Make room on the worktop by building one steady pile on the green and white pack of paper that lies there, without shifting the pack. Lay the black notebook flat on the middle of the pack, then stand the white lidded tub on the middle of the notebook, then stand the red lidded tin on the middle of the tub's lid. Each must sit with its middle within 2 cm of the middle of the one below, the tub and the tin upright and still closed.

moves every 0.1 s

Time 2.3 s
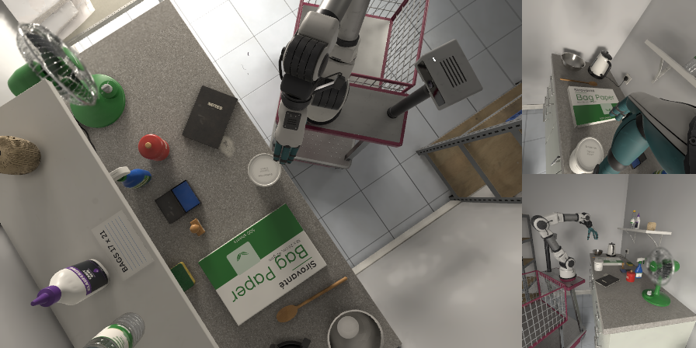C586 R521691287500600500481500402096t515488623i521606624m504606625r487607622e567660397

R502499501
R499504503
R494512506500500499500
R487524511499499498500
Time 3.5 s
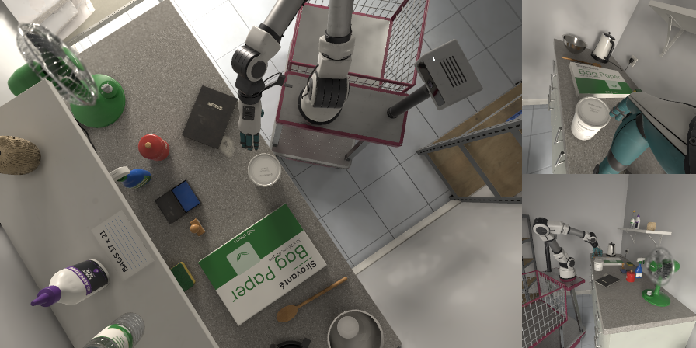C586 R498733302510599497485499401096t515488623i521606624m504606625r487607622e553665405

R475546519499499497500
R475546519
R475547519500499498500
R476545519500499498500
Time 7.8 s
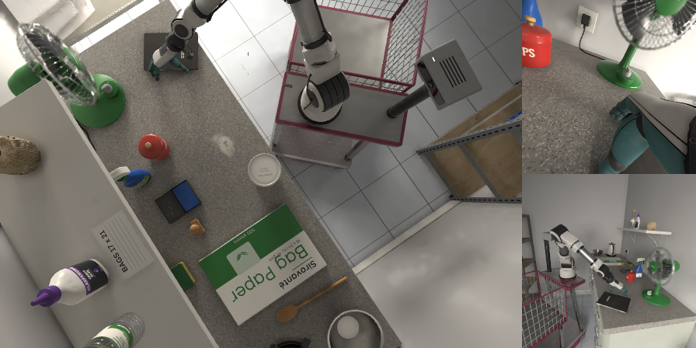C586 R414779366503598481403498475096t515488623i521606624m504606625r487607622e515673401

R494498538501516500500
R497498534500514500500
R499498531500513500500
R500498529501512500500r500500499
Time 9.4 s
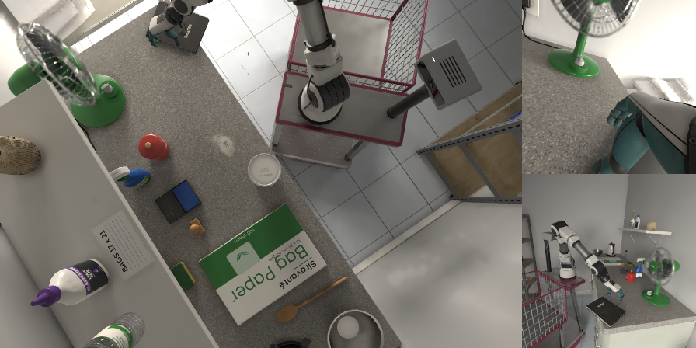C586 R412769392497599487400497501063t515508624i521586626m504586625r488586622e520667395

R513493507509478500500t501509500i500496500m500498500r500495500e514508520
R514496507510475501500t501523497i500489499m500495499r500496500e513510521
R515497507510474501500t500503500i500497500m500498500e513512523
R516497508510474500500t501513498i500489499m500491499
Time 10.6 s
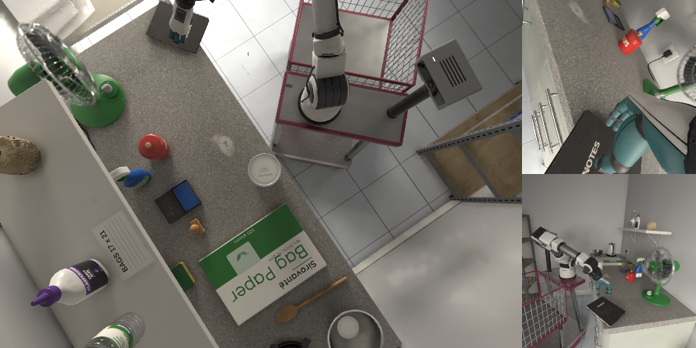C586 R431766403483595528462520410051t514514624i521580625m504580625r488581622e536679418

R516498508511474500500
R517498509510474500500
R517497509510474500500
R518497510511474500500
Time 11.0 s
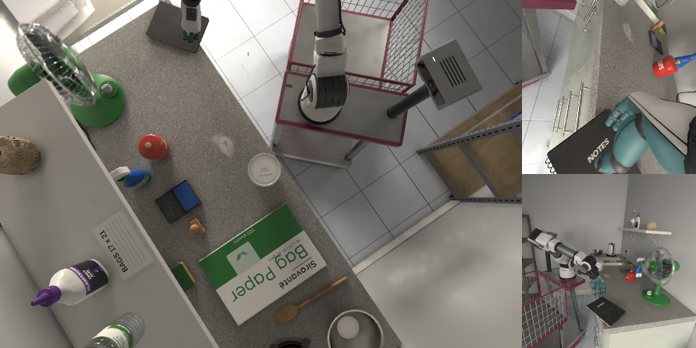C586 R437766407470589533500535406051t514514624i521580625m504580625r488581622e540682421

R517498509511474500500
R517498509511474500500e508500501
R517498509511473501500e509499501
R517498510511473501500e511499501
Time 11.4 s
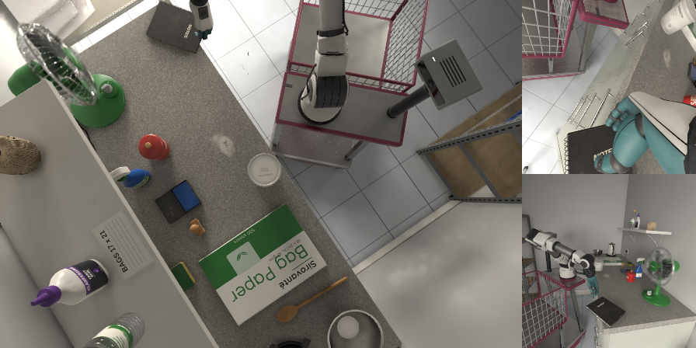C586 R444765411455583532535550421051t514514624i521580625m504580625r488581622e545682422

R517498510511473500500
R517498510511474500500
R517498510511474500500
R517497511511474500500
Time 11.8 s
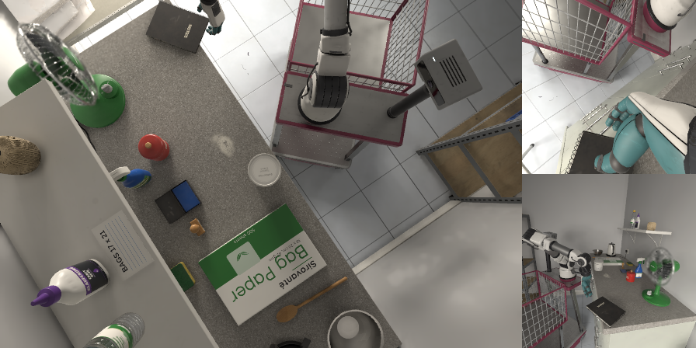C586 R450765415443578525561561450051t514514624i521580625m504580625r488581622e551682423

R517498511511474501500
R516504509512476506500
R514511508512480511500
R510519505511488518500
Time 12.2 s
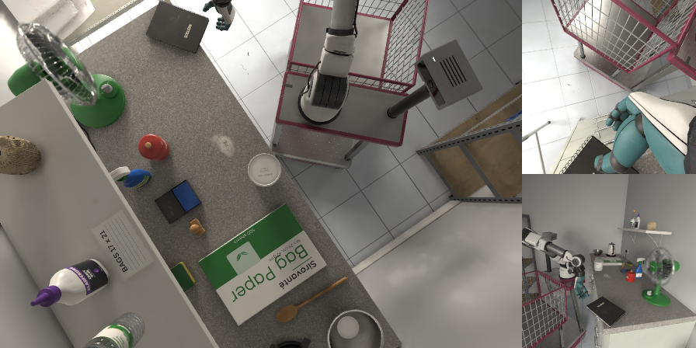C586 R455768419427566517564575483051t514514624i521580625m504580625r488581622e562683424

R505526502509495524500
R503526500507498525500
R502524499505499523500e515507503
R502519497503500518500
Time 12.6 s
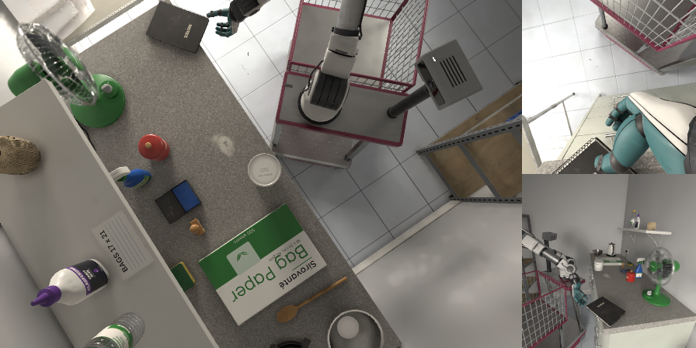C586 R455778419409536519535593494051t514514624i521580625m504580625r488581622e572685425

R502515498501500514500
R502508499500500508500
hold
hold
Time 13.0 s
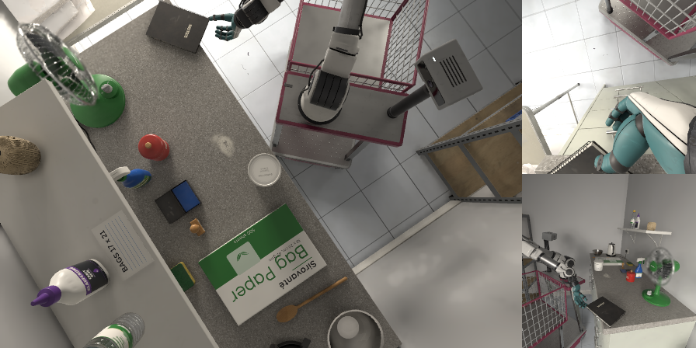C586 R455780418405526519526596495051t514514624i521580625m504580625r488581622e576693430

R489499503t501503500i500498500m500498500r500497500
R477499506t501506500i500495500m500496500r500495500
R469500507m500496500r500495500
R468499508t500504500i500495500m500496500r500495500
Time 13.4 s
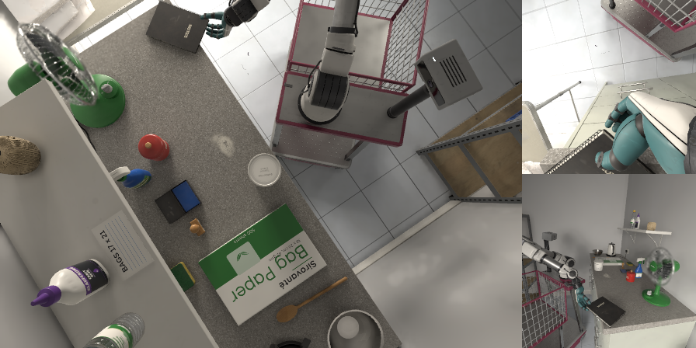C586 R444781420405527519526596494042t515519624i521576625m504576625r488576622e567694432

R471499507t500504500i500495500m500496500r500495500
R478499505i500495500m500496500r500494500
R488498503t500504500i500495500m500496500r500494500
Rt500504500i500495500m500496500r500494500
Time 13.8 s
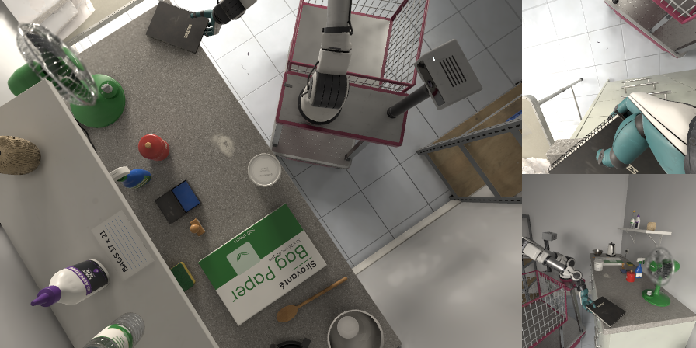C586 R436781422406527519526596494034t515522624i521570625m504572625r488569622e558695433

Rt500504500i500495500m500496500r500494500
Rt500504500i500495500m500496500r500494500
Rt500504500i500495500m500496501r500494500
Rt500504500i500495500m500496501r500494500
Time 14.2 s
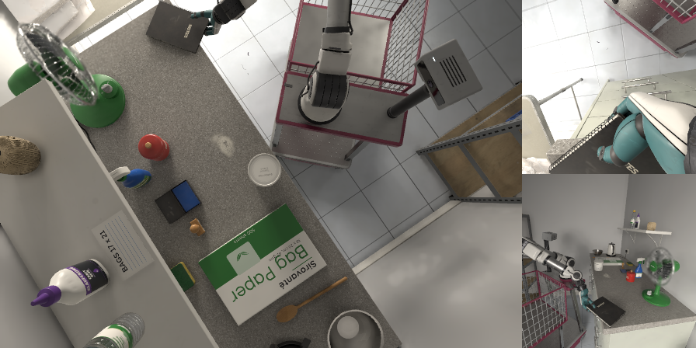C586 R436781422406527519526596494022t516528624i521563625m504567625r488561622e558695433

Rt500505500i500495500m500495500r500494500
Rt499505500i500495500m500494500r500499499
Rt499505500i500495500m500494500r500500499
Rt500505500m500495500
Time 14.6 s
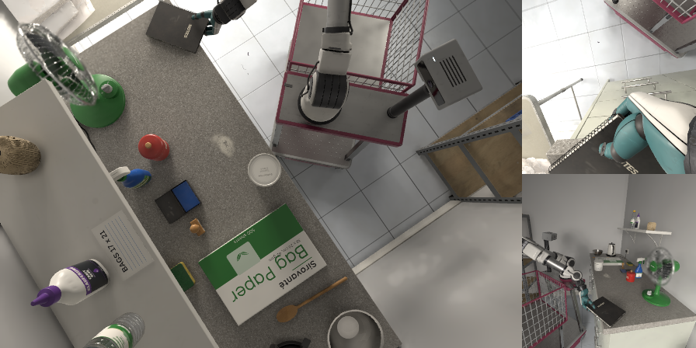C586 R436781422406527519526596494012t515533625i521559626m504560626r488560622e558696433

Rt500500499i500500499m500494500
R501497500t501507498i500494498m500498499
R501489500t502520493i499487495m500494497r500497499
R501479500500500501500t504532486i499480492m500491495r500495498
